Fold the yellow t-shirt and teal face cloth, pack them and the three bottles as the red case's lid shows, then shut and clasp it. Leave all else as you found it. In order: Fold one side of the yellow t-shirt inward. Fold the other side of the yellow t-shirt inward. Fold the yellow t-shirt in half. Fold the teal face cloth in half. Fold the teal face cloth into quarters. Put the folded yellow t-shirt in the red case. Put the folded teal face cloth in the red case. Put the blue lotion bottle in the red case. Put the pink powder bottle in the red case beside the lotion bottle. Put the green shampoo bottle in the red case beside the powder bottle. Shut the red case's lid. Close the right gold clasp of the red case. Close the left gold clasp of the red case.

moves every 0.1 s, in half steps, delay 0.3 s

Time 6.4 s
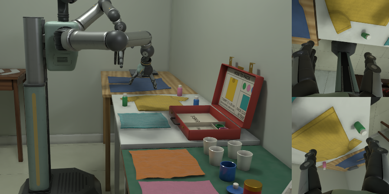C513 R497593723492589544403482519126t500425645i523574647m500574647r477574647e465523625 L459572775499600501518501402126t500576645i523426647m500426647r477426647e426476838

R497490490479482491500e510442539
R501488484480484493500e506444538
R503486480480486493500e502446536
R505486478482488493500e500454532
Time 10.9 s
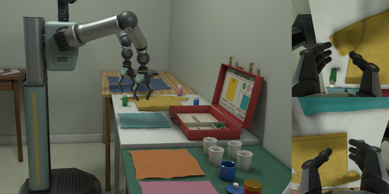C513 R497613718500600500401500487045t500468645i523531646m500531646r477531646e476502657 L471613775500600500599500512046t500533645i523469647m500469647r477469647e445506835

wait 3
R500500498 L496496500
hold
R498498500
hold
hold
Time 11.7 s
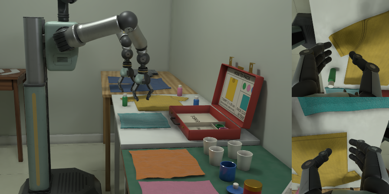C513 R497613717500600500401500487045t500468645i523531646m500531646r477531646e476502657 L471613775500600500599500513046t500533645i523469647m500469647r477469647e445506835

R496504500t500503500i500497500m500497500r500497500 L498506500t500497500i500504500m500504500r500504500
R496512500i500499500m500499500r500499500 L500512500i500502500m500502500r500502500
R496520498t500514497i500493499m500493499r500493499 L500518502t500486496i500508498m500508498r500508498
R496524498t500502500i500498500m500498500r500498500 L500524502t500498500i500502500m500502500r500502500
R496526498t500505499i500497500m500497500r500497500 L498526502t500495499i500503499m500503499r500503499
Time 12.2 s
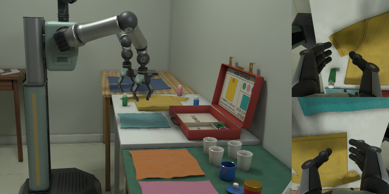C513 R497614717500600500401500487044t500469645i523530646m500530646r477530646e476502657 L471614775500600500599500513044t500532645i523470647m500470647r477470647e446506835

R494526500t500497502i500500501m500500501r500500501 L498526502t500488497i500507499m500507499r500507499
R494526500t500497501 L500526502t500502501i500500501m500500501r500500501
R496526498 L500526502i500499501m500499501r500499501
R496520498 L500520502
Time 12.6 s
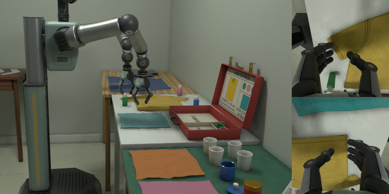C513 R496620717500600500401500487034t500475644i523527646m500527646r477527646e477505658 L471619776500600500599500513034t500526644i523474646m500474646r477474646e447510835

R494514500 L500514500i500498500m500498500r500498500
R496506500 L498508500
hold
hold
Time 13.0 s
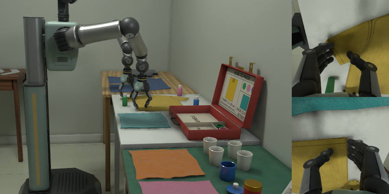C513 R495625717500600500401500487037t500472645i523527647m500527647r477527647e478509658 L472625776500600500599500513035t500527644i523474647m500474647r477474647e448514835

hold
R498500500
R498502500 L500500500
R498504500 L500504500
R498504500 L498504500
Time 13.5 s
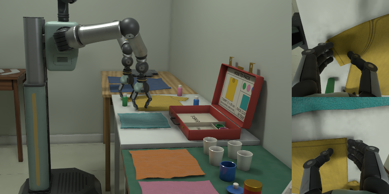C513 R495626717500600500401500487037t500472645i523527647m500527647r477527647e478510658 L472625776500600500599500513036t500528645i523474647m500474647r477474647e448514835

R498504500 L496504500
R498504500 L496504500
R498504500 L498504500
R498504500 L498504502
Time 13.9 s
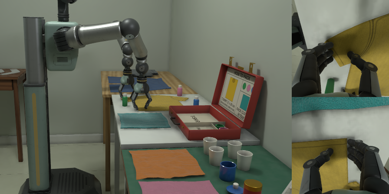C513 R495627717500600500401500487037t500472645i523527647m500527647r477527647e478510658 L472626776500600500599500513036t500528645i523474647m500474647r477474647e448515834

R498504500
L498502500
hold
hold
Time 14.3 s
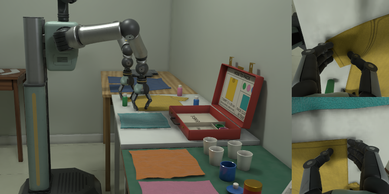C513 R495627717500600500401500486037t500472645i523527647m500527647r477527647e478511659 L472627776500600500599500513036t500528645i523474646m500474646r477474647e448515834

Rt500501501i500498500m500498500r500498500 Lt500499500i500501500m500501500r500502500
R500504500t500504500i500495500m500494500r500494500 L502502500t500496500i500504500m500504500r500505500
R502502500
R504502500t500505500i500495500m500494500r500494500 L504502502t500496500i500504500m500504500r500505500
R504504500i500495500m500494500r500494500 L504504502t500496500i500504500m500504500r500505500
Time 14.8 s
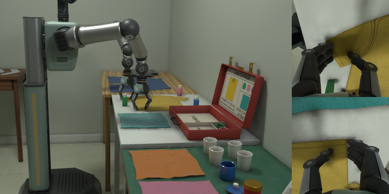C513 R495627717500600500401500487036t500472645i523526647m500526647r477526647e478511659 L472627776500600500599500513036t500527645i523474646m500474646r477474647e448516834

R502504500t500504500i500495500m500494500r500494500 L504504502t500496500i500504500r500505500
R502504500t500504501i500495500m500494500r500494500 L504502500t500496500m500504500r500505500
R504504500i500495500m500494500r500494500 L504504500t500496501i500504501m500503501r500505500
Rt500504501i500495500m500494500r500494500 L504504500t500496501i500504501m500503501r500505500
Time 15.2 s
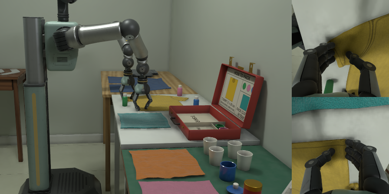C513 R497627717500600500401501487024t500477644i523521647m500519647r477519647e479511659 L473627776500600500599500513027t500523645i523478646m500478646r477480647e448516834

R502504500t500504500i500495500m500494500r500494500 L504504502t500496501m500503501r500505500
R502504500t500505500i500495500m500494500r500494500 L504504502t500495500i500505500m500504500r500505500
R504504500t500505500i500495500m500494500r500494500 L504504500t500494500i500505500m500505500r500505500
R504504500t500505500i500495500m500494500r500494500 L504504500t500494500i500505500m500505500r500505500
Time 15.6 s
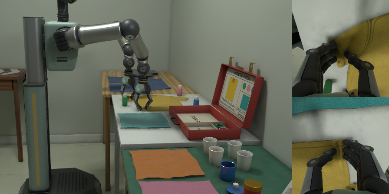C513 R498627717501600500401501486014t500481645i523515647m500512647r477512647e479511659 L474627776500600500599500513020t500519645i523482647m500482646r477486647e449516834

R502504500i500495500m500494500r500494500 L504504502t500495500i500505500m500504500r500505500
R500504500t500504500i500495499m500493499r500493499 L504504502t500495500i500505500m500504500r500505500
R500504500t500504500i500494500 Lt500495500i500505500m500504500r500505500
R500504500t500505500i500495500m500494499 Lt500495500i500505500m500504500r500506500
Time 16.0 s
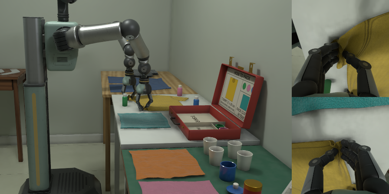C513 R499627717500600501401500487003t500486645i523510647m500507647r477506647e479511660 L475627777500600500599500513009t500513645i523487647m500487646r477491647e449516834

Rt500499500i500495500 Lt500495500i500505500m500504500r500506500
Rt500501499i500499499m500496498 Lt500494500i500505500m500504500
Rt500514494i500494497m500489495r500492497 Lt500499499i500505500m500505500
R500504500t500526486i500488493m500483491r500486493 Lt500500499i500505500m500501500
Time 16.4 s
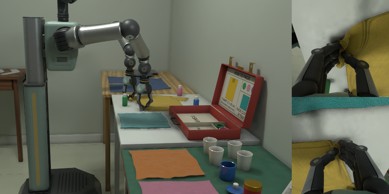C513 R499627717500600500401500486001t500487645i523504647m500506648r477501647e479511660 L476627777501600500599499513001t500509645i523493647m500490646r477496647e449516834

Rt500533479i500484491m500478488r500482490 Lt500486493i500506497m500508497r500507496
Rt500532480r500487492 Lt500474486i500511494m500514494r500513493
Ri500493496 Lt500465477i500515491m500519491r500517490
Ri500498499r500496497 Lt500467478i500512493
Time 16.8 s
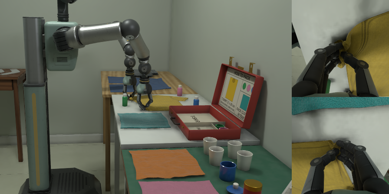C513 R500627717500600500401500486000t500490644i523494642m500507648r477492642e479511660 L476627777500600500599500513001t500509645i523499647m500491647r477500647e449516834

Rt500528481 Li500507496r500508495
Lt500471479r500503498
Rt500525483r500500501
Rt500518488 L496504500
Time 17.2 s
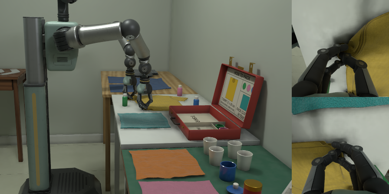C513 R500627718500600501401500486000t500494643i523488638m500509648r477484637e479511660 L476627777501600500599499513000t500504644i523511639m500487647r477514639e449516834

R496504498
Ri500499500m500472487
Rt500521486i500496499
Rt500523486i500496500
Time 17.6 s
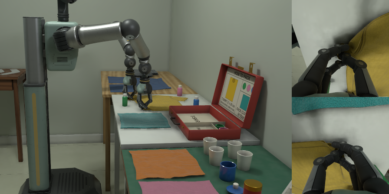C513 R500627718500600501401500486000t500501640i523488638m500511649r477484638e479511660 L476627777500600500599500513000t500503644i523512639m500486647r477515638e449516834

hold
Rt500523485
Rt500522484
Rm500469485
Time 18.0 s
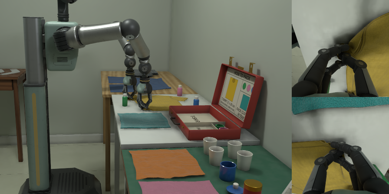C513 R500627718500600501401500486000t500501641i523485638m500512650r477484638e479511660 L476627777500600500599500513000t500503644i523512639m500486647r477515638e449516834

hold
L496500500
R494504498 L496492500
R494500498 L500482500
R496494496498500500500 L504472500t500475481m500526489
R498490496 L506466500500498500500t500480485
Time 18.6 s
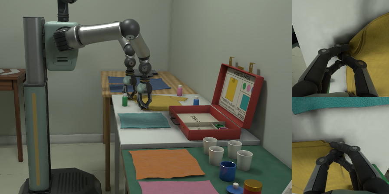C513 R500627718500600501401500486000t500502642i523484638m500512651r477484638e479511660 L476627777500600500599500513000t500503644i523512639m500486647r477515638e449516834

R498486500 L508462500t500484488
R500484500 L512460503t500485489m500530487
R500482500 L518462503t500483488i500501500m500532487
R502484500 L522466501
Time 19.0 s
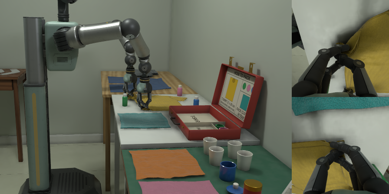C513 R500626717500600500401500486000t500502642i523484638m500513651r477484638e478510660 L477622777500600500599500514000t500492637i523512638m500481650r477515638e448513834

R506486500 L526468502
R508486500 L530472504i500501500m500533486
R508488502 L532478504m500534486
R508490502 L534480504t500482486
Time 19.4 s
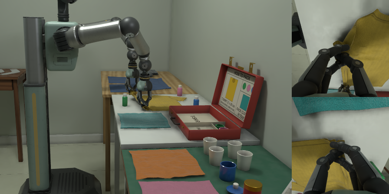C513 R500622717500600500401500486000t500502642i523484638m500513651r477484638e478508659 L481614777500600500599500514000t500493639i523513638m500479650r477516638e447508834

R510490501 L534482502
R510492501 L534486502e507490480
R510494501 L532490504
R508496500 L528494504
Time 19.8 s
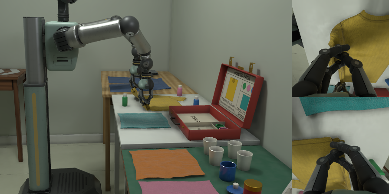C513 R502620718500600500401500486000t500503642i523484638m500513651r477484638e478507660 L489609778500600500599500514000t500492640i523514639m500479651r477516638e448506831

R506496502 L518498503
R502498502 L510498503
hold
hold
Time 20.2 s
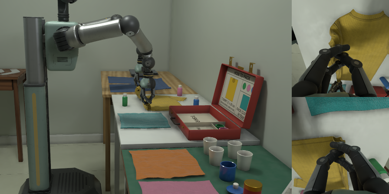C513 R505619718500600500401500486000t500502642i523484638m500513651r477484638e478507660 L495607779500600500599500514000t500491640i523514638m500479651r477516638e449504829

hold
Li500501500
hold
hold
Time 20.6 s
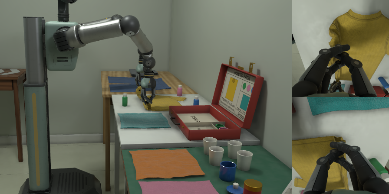C513 R505619718500600500401500486000t500502642i523484638m500513651r477484638e478507661 L497607779500600500599500514000t500492640i523514638m500479651r477516638e449504828

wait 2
R502498500 L508500500
R506498500 L518502501
R510500501 L528506504
R514500501 L534508506
R514502503e506518506 L538510506
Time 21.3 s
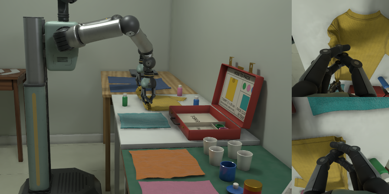C513 R506619718500600500401500486000t500502642i523484638m500513651r477484638e478507661 L498607779500600500599500514000t500491640i523514638m500478651r477516638e449505828

R514502503e506524502 L538512504
R514502501 L536516504
R514504501 L536518504
R512506503 L532522506
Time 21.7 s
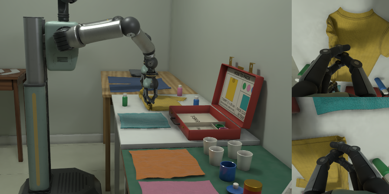C513 R509619719500600500401500486000t500503642i523484638m500513651r477484638e479508662 L506609781500600500599500514000t500492640i523514638m500479651r477516638e452507824

R512506501 L530526506
R512506501 L528528504
R512508501 L524528503
R508508502 L516524503
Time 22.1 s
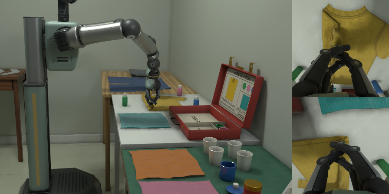C513 R513621719500600500401500486000t500503642i523484638m500514651r477484638e479511663 L515615782500600500599500514000t500492640i523514638m500479651r477516638e455512816

R504504502 L510518503
hold
R498498500
L498498500
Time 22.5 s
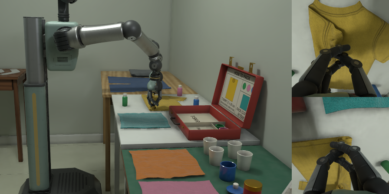C513 R515623719500600500401500486000t500502642i523484638m500513651r477484638e480512665 L519620782500600500599500514000t500491640i523514638m500478651r477516638e457516813

hold
hold
hold
L494500502
